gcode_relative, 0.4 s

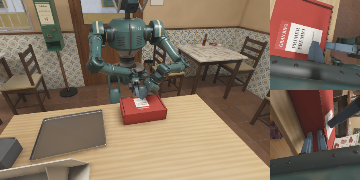R 415 -5 911, 92 0 -40, 40 0 92, 14. L 468 9 948, -1 -55 -83, -100 -1 2, 0. Base. Camera 1188 -194 1474, -82 18 -54, 21 98 1

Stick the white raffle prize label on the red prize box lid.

T1 G91 G1 X-4.0 Y0.0 Z2.1 A0.0 B0.0 C0.0 S14.1
T2 G91 G1 X-0.9 Y-0.2 Z4.7
